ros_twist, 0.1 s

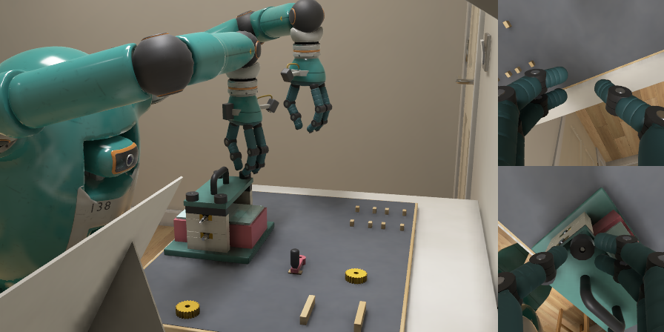R 373 140 951, 0 0 -100, 88 -48 -1, 24, tips 0 -21 145, 12 20 146, -12 21 147. L 442 317 1008, 0 0 -100, -95 31 0, 25, tips 0 22 146, 12 -20 147, -12 -21 147. Base. Camera 898 -932 1285, -42 87 -27, 90 43 -2

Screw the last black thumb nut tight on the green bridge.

right_twist: {linear: {x: -0.001, y: -0.004, z: 0.000}, angular: {x: 0.00, y: -0.04, z: 1.96}}
right_gripper: {position: 0.024}
right_thumb: {thumb_x: 0.000, thumb_y: 0.000, thumb_z: 0.000}
right_index: {index_x: 0.000, index_y: 0.000, index_z: 0.000}
right_middle: {middle_x: 0.000, middle_y: 0.000, middle_z: 0.000}
left_twist: {linear: {x: 0.000, y: 0.000, z: 0.000}, angular: {x: 0.00, y: 0.00, z: 0.00}}
left_gripper: {position: 0.025}
left_thumb: {thumb_x: 0.000, thumb_y: 0.000, thumb_z: 0.000}
left_index: {index_x: 0.000, index_y: 0.000, index_z: 0.000}
left_middle: {middle_x: 0.000, middle_y: 0.000, middle_z: 0.000}
cmd_vel: {linear: {x: 0.000, y: 0.000}, angular: {z: 0.00}}
